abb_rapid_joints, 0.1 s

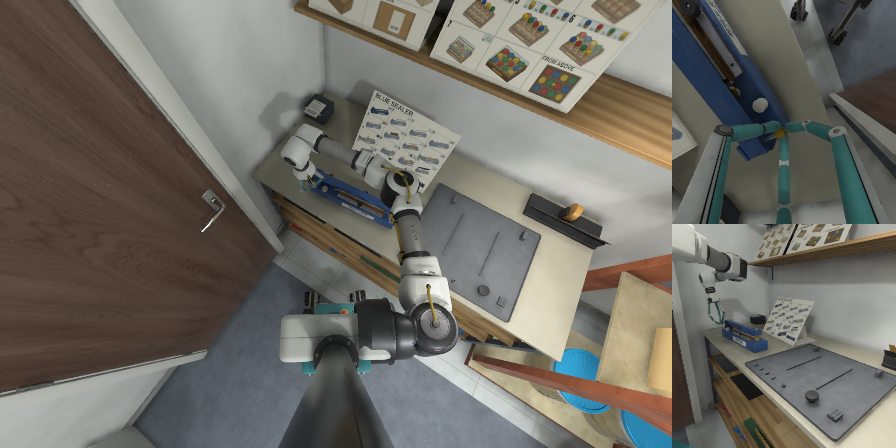R joints 82 4 -87 62 -110 88 149, 615 89 110, 15 -9 -98, 3 100 -9, 9, tips 0 -12 199, 7 4 198, -11 6 199. Torso joints 400. Base. Camera 48 -4 1099, 36 -1 -93, -3 -100 0
MoveAbsJ [81.7,4.3,-87.0,62.0,-109.6,87.8,149.1], vmax, fine, tool0;
g_MoveTo 9.3;
Set_thumb [0.0,-12.4,199.2];
Set_index [6.7,3.9,197.8];
Set_middle [-11.2,6.5,199.4];
Set_torso [400.2];
Set_base [0.0,0.0,0.0];

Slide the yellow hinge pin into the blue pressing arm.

MoveAbsJ [81.8,4.4,-86.8,59.9,-109.5,87.2,147.0], vmax, fine, tool0;
g_MoveTo 0.0;
Set_thumb [0.0,-8.5,197.9];
Set_index [5.8,3.5,197.5];
Set_middle [-6.7,1.2,197.4];
Set_base [0.1,0.1,0.0];
